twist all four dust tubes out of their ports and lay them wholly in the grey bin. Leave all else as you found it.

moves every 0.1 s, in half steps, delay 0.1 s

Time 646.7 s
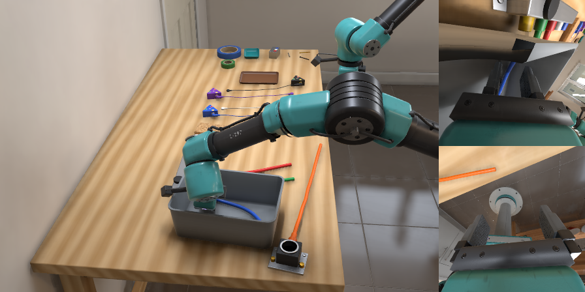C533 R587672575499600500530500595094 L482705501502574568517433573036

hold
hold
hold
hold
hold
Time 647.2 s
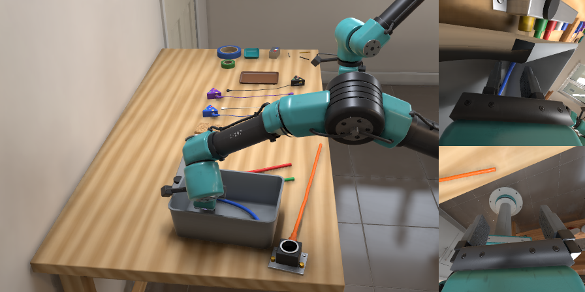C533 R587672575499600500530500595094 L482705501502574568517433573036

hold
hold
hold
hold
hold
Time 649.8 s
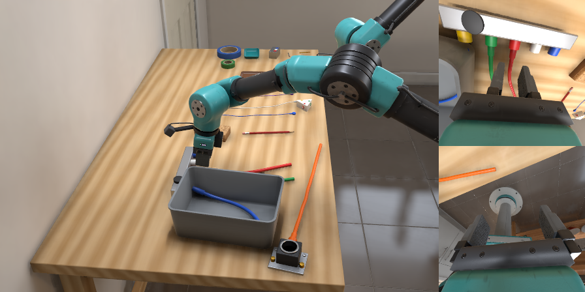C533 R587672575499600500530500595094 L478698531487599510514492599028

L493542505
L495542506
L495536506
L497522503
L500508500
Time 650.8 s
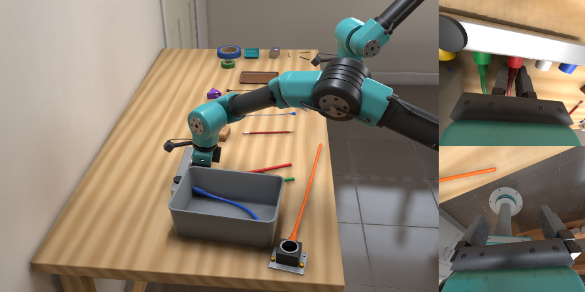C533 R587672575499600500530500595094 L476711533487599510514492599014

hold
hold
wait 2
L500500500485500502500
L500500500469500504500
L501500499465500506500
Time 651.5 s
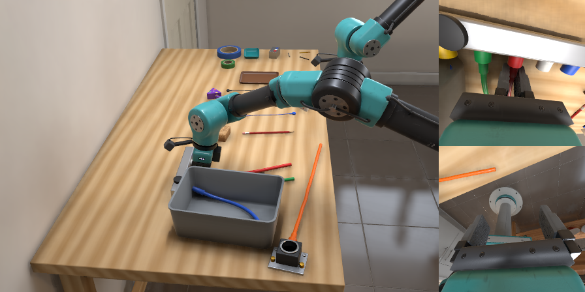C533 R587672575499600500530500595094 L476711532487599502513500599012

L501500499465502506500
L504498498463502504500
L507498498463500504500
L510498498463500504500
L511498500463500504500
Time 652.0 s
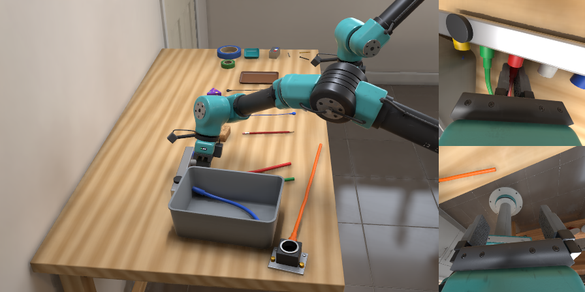C533 R587672575499600500530500595094 L476711531482593469512534593012

L513496498463500504500
L515496498466502504500
L518498498479502502500
L521498501
L523500499
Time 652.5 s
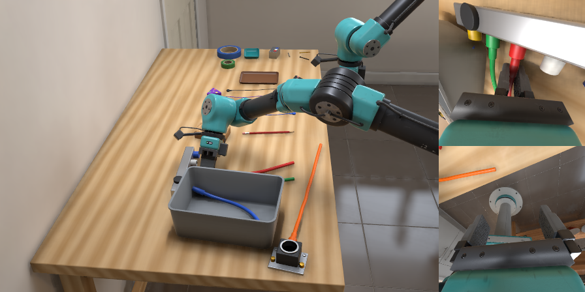C533 R587672575499600500530500595094 L480711531478581446511557581012

L520500496
L513500498
hold
hold
hold
L501474499503500500500
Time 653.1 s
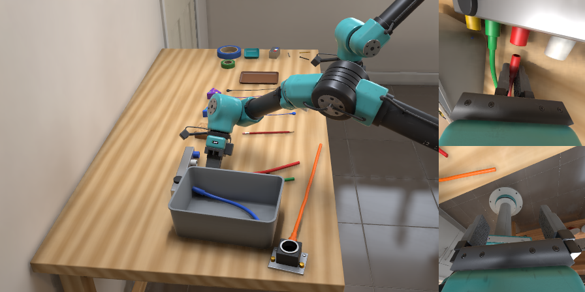C533 R587672575499600500530500595094 L483710530478581446512557581012

L503442497507500498500
L504410493511500500500
L505396491513500498500
L507382493515500498500
L507382493517500497500
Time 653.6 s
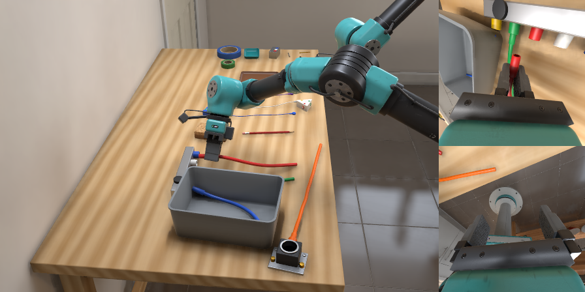C533 R587672575499600500530500595094 L484692529479585452512551585012

L507378490517500497500
L504380484517500497500
L496388469517500497500
L485398451520500496500
L472424428520500496500
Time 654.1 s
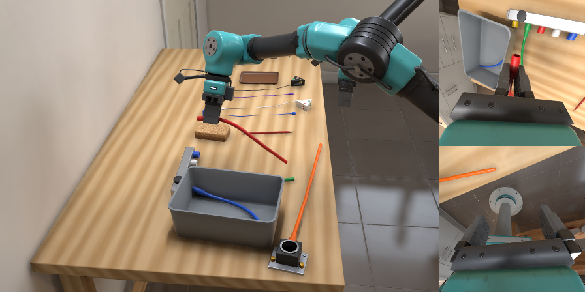C533 R587672575499600500530500595094 L485660525481592467513536592012

L460450408520500496500
L451476397518500498500
L449492393517500499500
L451500397515500498500
L457500408514500497500
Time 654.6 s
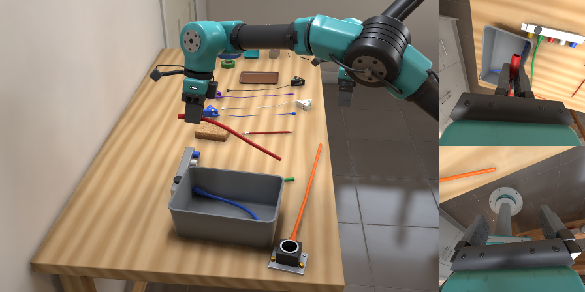C533 R587672575499600500530500595094 L473648500483597485514518597012

L463500425510500498500
L474500449506500500500
L486500474503500500500
hold
hold
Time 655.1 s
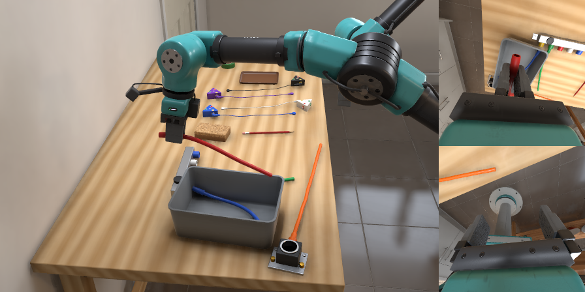C533 R587672575499600500530500595094 L465648482485599493514509599012

hold
hold
hold
hold
hold
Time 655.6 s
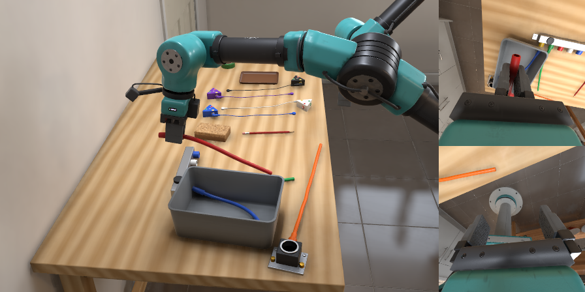C533 R587672575499600500530500595094 L465648482485599493514509599012

L507524498494496500500
L513550495489492500500
L517568494483490501500
L520578494480488501500
L521584495479488502500
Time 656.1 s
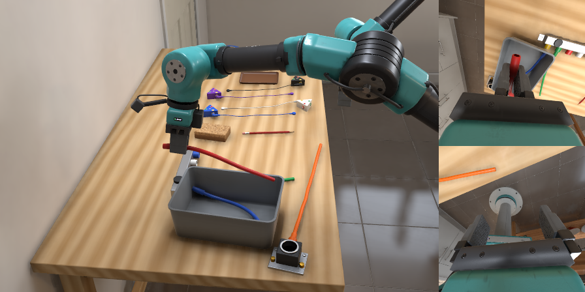C533 R587672575499600500530500595094 L467657481485598484509517598012

L522582493479490502500
L520576494476504500500
L515566492473520497500
L512554492474530498500
L510550493477536501500
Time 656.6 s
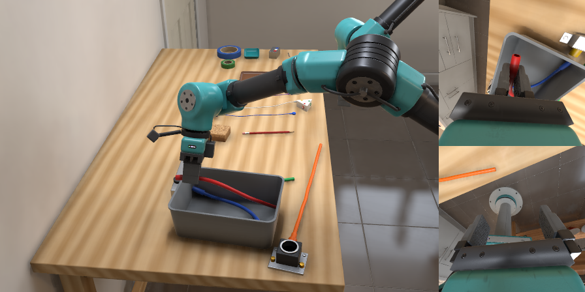C533 R587672575499600500530500595094 L473678480484592463510538592012

L508542494483538503500
L507540495486538506500
L507540498488536508500
L506546500489534509500
L503550500492524509500
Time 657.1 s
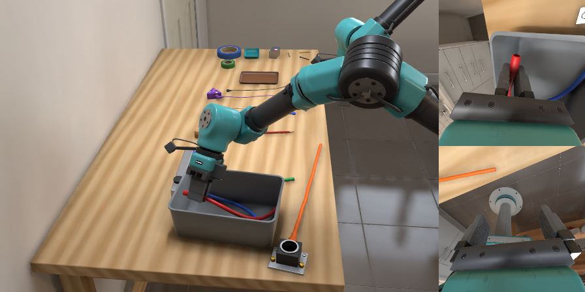C533 R587672575499600500530500595094 L475691478466584457538554575012

L500554500493516507500
L497548500495508506500
L499542499496502504500
L499524499497500503500
hold
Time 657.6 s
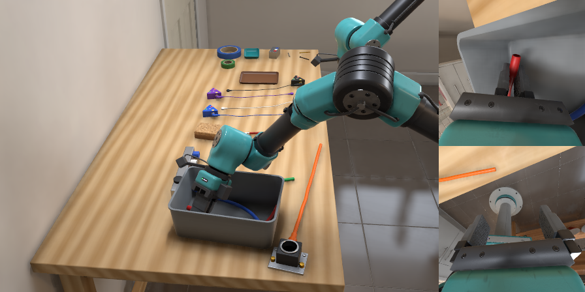C533 R587672575499600500530500595094 L476704478455579457544561566012

L500500500
hold
L501500501500500500524
hold
hold
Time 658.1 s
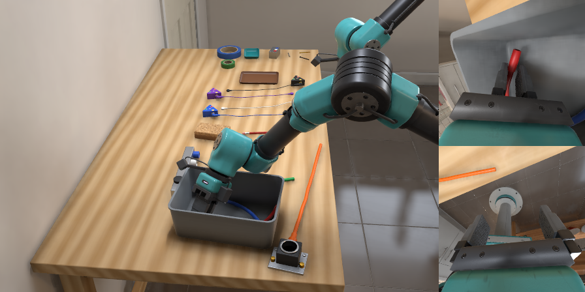C533 R587672575499600500530500595094 L476705478455578457544562566023

hold
hold
hold
L501474501
L506446503501498501500
L512420505503496500500
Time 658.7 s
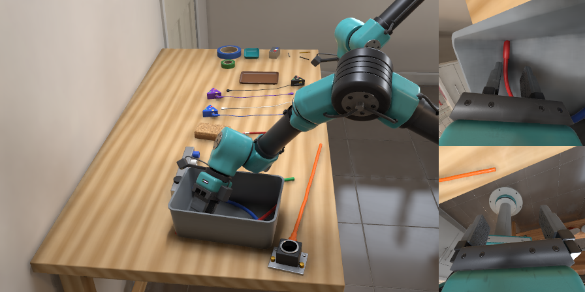C533 R587672575499600500530500595094 L476703478455578457544562565036

L513406512504492498500
L513416545508486497500
L513440580510478495497
L510470604511474494500
L506492612511474494500
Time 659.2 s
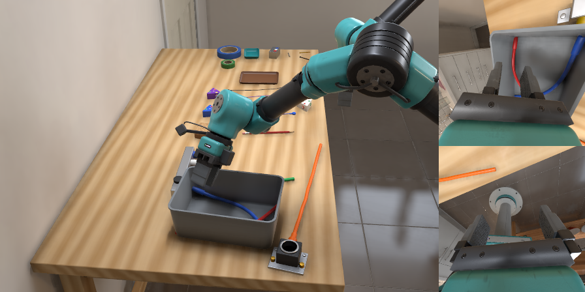C533 R587672575499600500530500595094 L479682488461581457537557574033

L506500617513476495500
L507502616511476497496
L503510615511476497500
L500526606510478495500
L491556565508482497500
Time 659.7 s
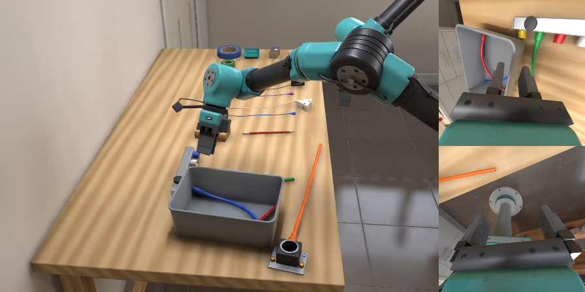C533 R587672575499600500530500595094 L480681520475587458520547586029

L485578522507490498500
L484570491503496500500
L490548485
L495524490500500500500
L498508496
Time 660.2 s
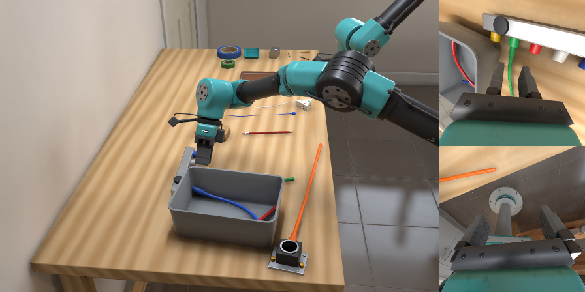C533 R587672575499600500530500595094 L478697527480590460512543590029

hold
hold
L495516490
L492532485
L491540483
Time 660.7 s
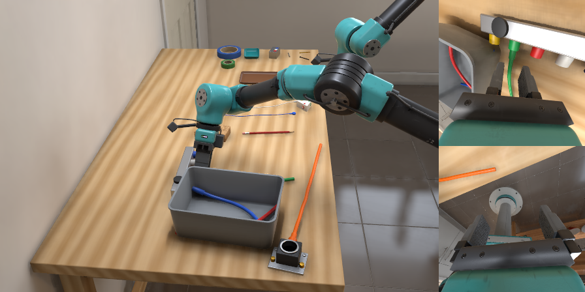C533 R587672575499600500530500595094 L477701525481590460512543590029

L492538485
L491538483
L491532486
L495520490
hold
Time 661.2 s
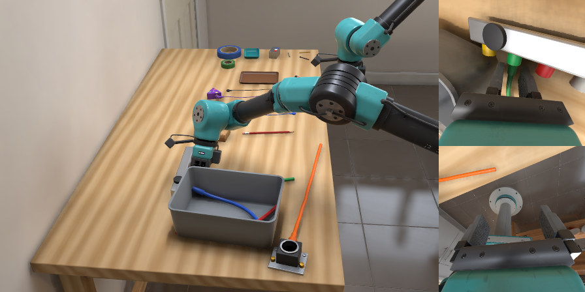C533 R587672575499600500530500595094 L474711521481590460512542590029

hold
L500500500500500500471
hold
hold
hold
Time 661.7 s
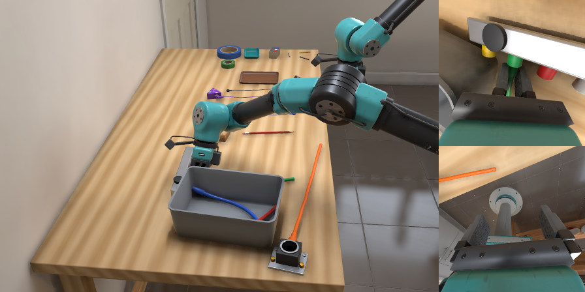C533 R587672575499600500530500595094 L474711520480590460512543590014

hold
hold
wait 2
L500500500486500503500
L500498500472500504500
L501498501466500504500
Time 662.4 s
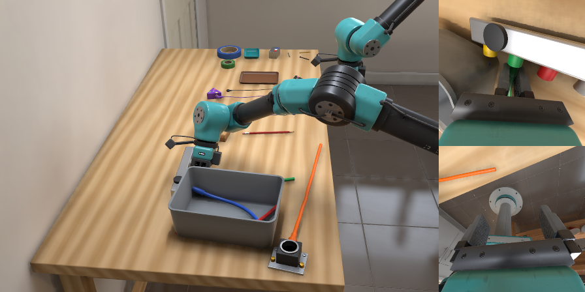C533 R587672575499600500530500595094 L474711520479586454511549586012

L503498500466500504500
L506498500466500504500
L511498500465500503500
L514498499465500503500
L518498501468500503500
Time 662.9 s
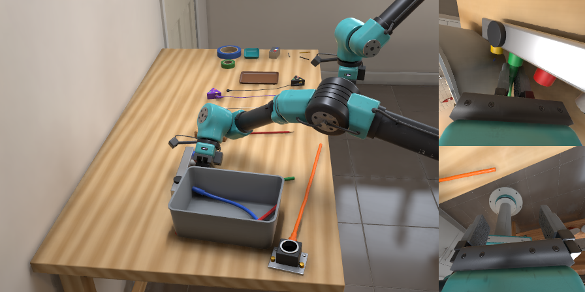C533 R587672575499600500530500595094 L475710519476566429508575566012

L523498499480500501500
L523500499
L523500499
L520500496
L513500498
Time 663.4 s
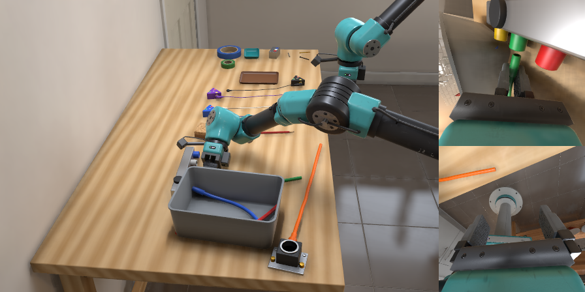C533 R587672575499600500530500595094 L480710519475557421508582557012

hold
hold
hold
L503472500
L506440500
L507410501
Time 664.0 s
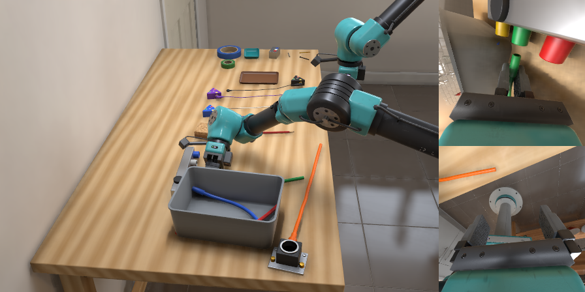C533 R587672575499600500530500595094 L482708518475557421508582557012

L507394498
L510380498503500500500
L511380500507500498500
L511380500515498498500
L508382500525496496500
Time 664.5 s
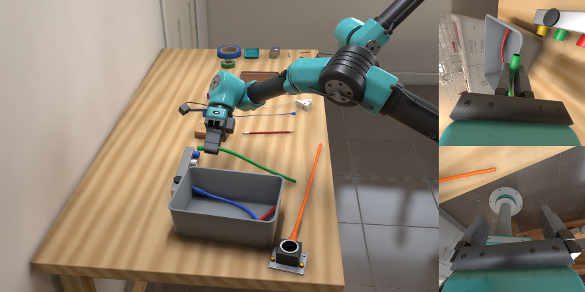C533 R587672575499600500530500595094 L484678518475559423508580559012

L504386493537496496500
L495398482544496497500
L473428456548498495500
L452464428548498495500
L440494412545496495500
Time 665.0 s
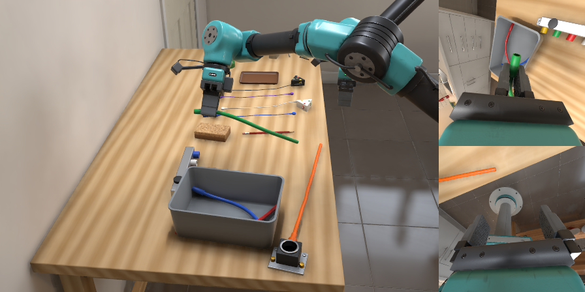C533 R587672575499600500530500595094 L483650514480583448508555583012

L436510408542496496500
L434518409539498496500
L440516415537498499500
L454512435528498499500
L469506455520498499500
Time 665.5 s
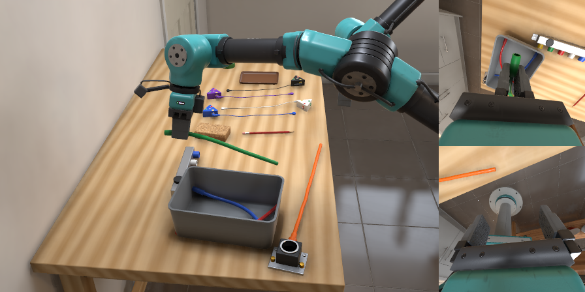C533 R587672575499600500530500595094 L466652490485597483507518598012

L484504477
L494502492503500500500
hold
hold
hold
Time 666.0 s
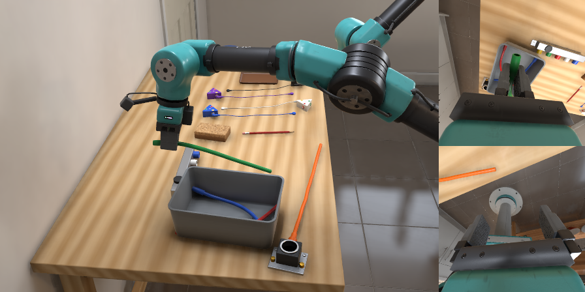C533 R587672575499600500530500595094 L461653483485599492506509599012

L506524500494498500500
L510550498487496499500
L513570495483496501500
L515580495480496501500
L518584495480496501500
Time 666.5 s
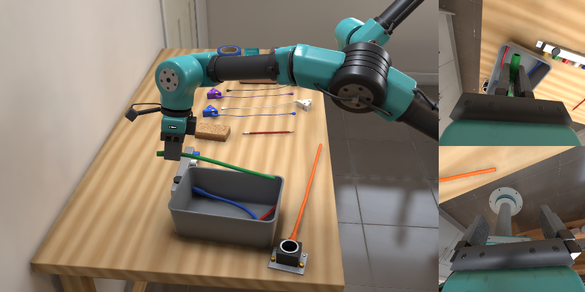C533 R587672575499600500530500595094 L463663483485598484504517599012

L517582494480498501500
L519570491477506498500
L525558491473518497500
L525542491474528498500
L524534489476534500500
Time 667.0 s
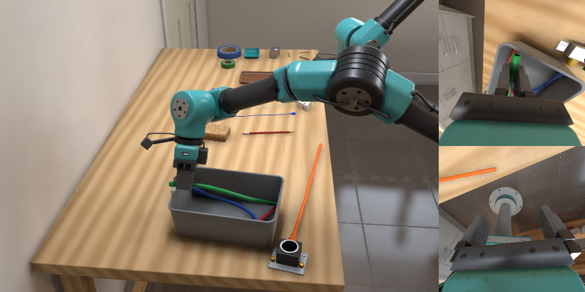C533 R587672575499600500530500595094 L469683480485592464509538592012

L519528491480536504500
L517524494486538506500
L515528495488538508500
L514534497489534509500
L510544498490524507500
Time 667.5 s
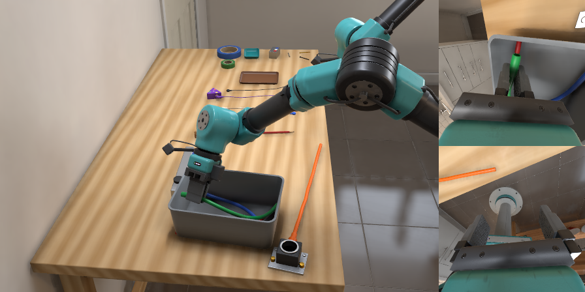C533 R587672575499600500530500595094 L474692478467584456537554576012

L504550498493516507500
L500548500495508506500
L499540499496502504500
L497524500
hold
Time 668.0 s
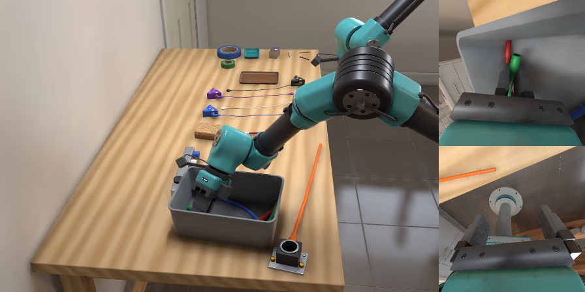C533 R587672575499600500530500595094 L476704478456578456543561566012

hold
hold
L500500500500500500524
hold
hold
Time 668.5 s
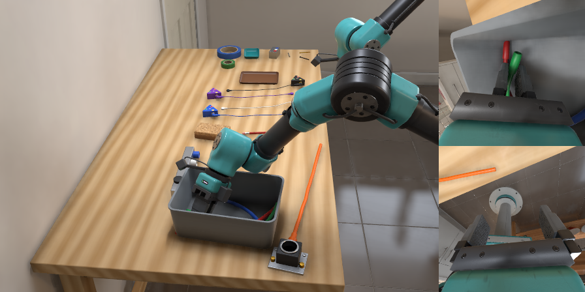C533 R587672575499600500530500595094 L475705478456578456543561566021

hold
hold
hold
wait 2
L506472500503498500500
L513442501506494500500
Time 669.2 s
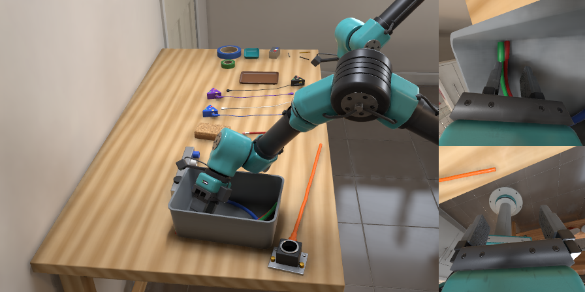C533 R587672575499600500530500595094 L476704478456578456543561567036

L530422497514486497500
L545416490522476493500
L555430485529470492500
L559456484534468490497
L560474482534466490500
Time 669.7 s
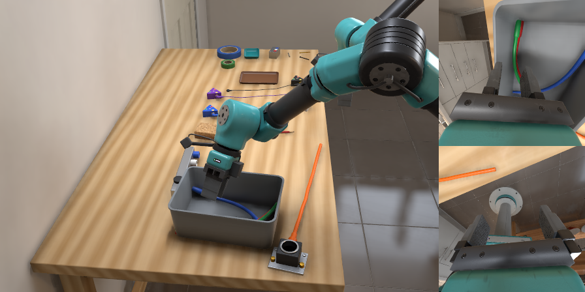C533 R587672575499600500530500595094 L486685476467588465530545584036

L562484481535464489500
L559494481535464489500
L560498479535464489500
L559500481534466490500
L559500481536464490497
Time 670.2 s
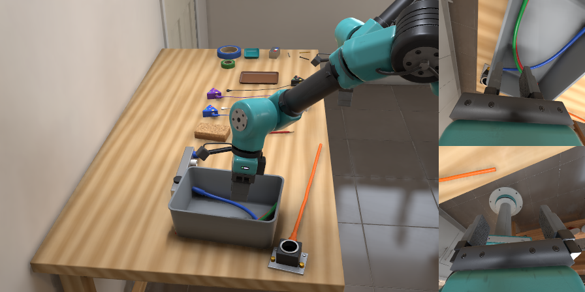C533 R587672575499600500530500595094 L503682471484598487501513599033

L559502481536464490500
L559502481535466489500
L557500482535466489500
L556500481534466490500
L556498481534466490500
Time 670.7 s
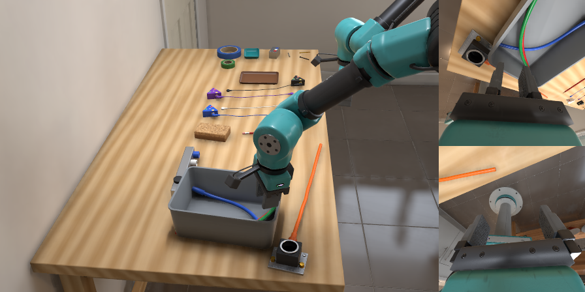C533 R587672575499600500530500595094 L519682465492598517468481593030

L556498481535466489497
L556498481535466489500
L555500482535466492500
L552502482534464493500
L549506483532464492500
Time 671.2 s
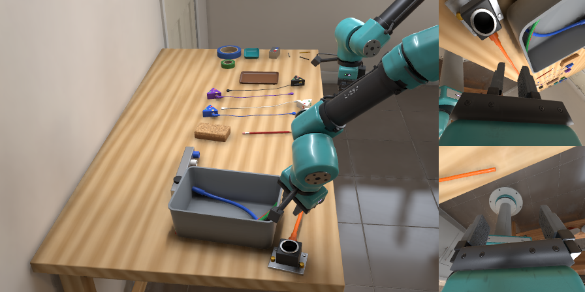C533 R587672575499600500530500595094 L534681460489589545438459567027

L543516486530462497500
L536528490523460502500
L520536496513466507500
L502544504502474510500
L496548507496478510500
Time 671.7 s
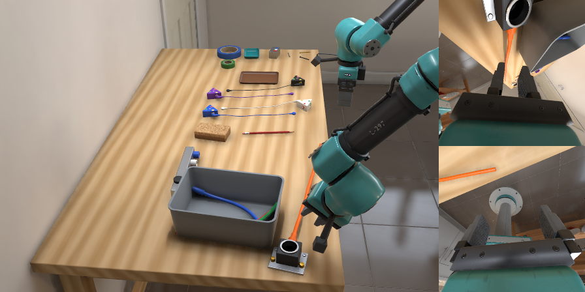C533 R587672575499600500530500595094 L543688458470578555422447533027

L493542507493482510500
L488536508490486510500
L488530508490490507500
L494514503
hold
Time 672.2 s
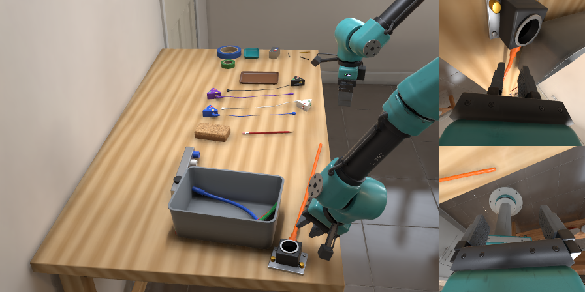C533 R587672575499600500530500595094 L541698460457579543422443526027

hold
hold
L492514509
L482528516
L480532519
L481530518
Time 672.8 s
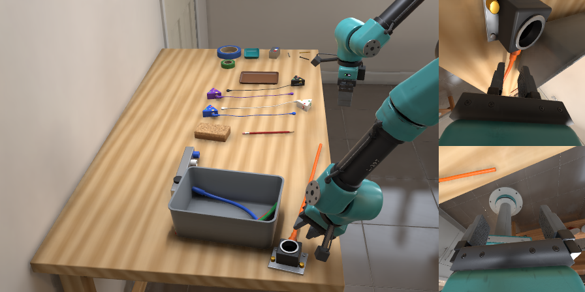C533 R587672575499600500530500595094 L539701462457579544422443526027

L481532518
L484526515
L489516509
hold
hold
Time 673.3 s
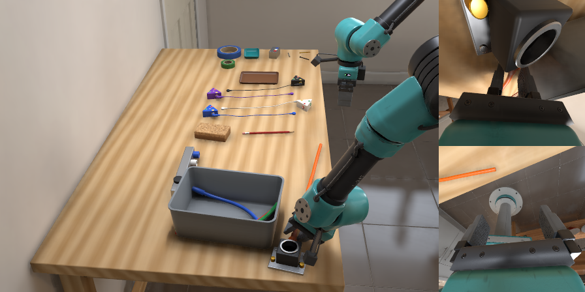C533 R587672575499600500530500595094 L535709466457579544422443526027

L500500500499500501473
L500500500
hold
hold
hold
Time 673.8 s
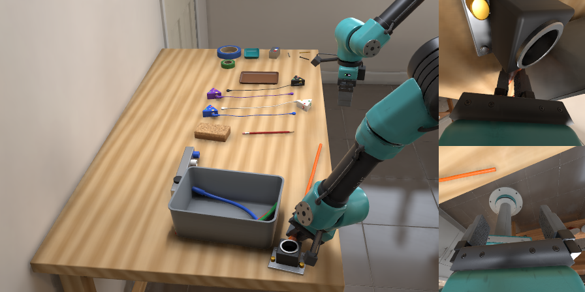C533 R587672575499600500530500595094 L535709466457579543422443527013

hold
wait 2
L499498501505502510500
L499498501508502521500
L497498500509500525500
R500500500 L497498500508500527500
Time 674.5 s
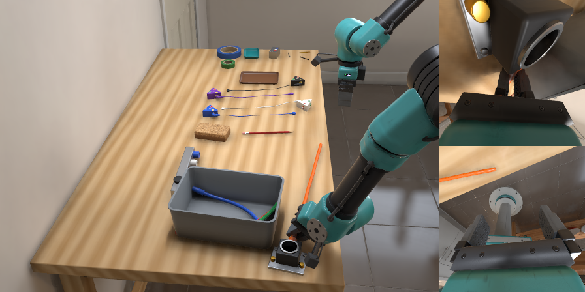C533 R587672575499600500530500595094 L535709466450573546428435525013

L499498501508500529500
L499498501510500531500
L500498503511500529500
L502498504509500525500
L500498506500502506500
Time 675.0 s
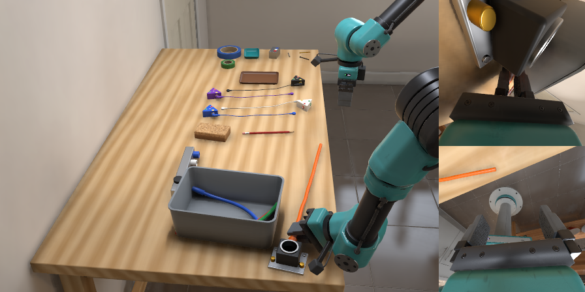C533 R587672575499600500530500595094 L535708466432552552448416517013

L502500507495502485500
L503500511493502475500
L505500513490502472500
L503500514489504471500
L505498515492504473500
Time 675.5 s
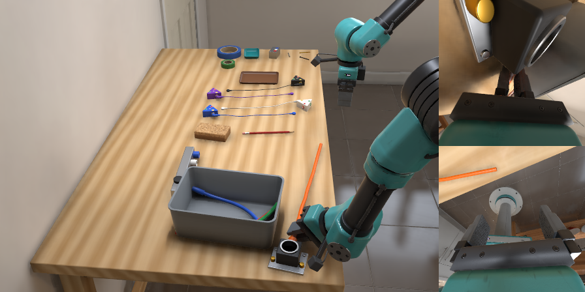C533 R587672575499600500530500595094 L535709467442565548435427521012

L506498520495502485500
L505498521497502494500
L505498521
R500500500 L506500520
hold
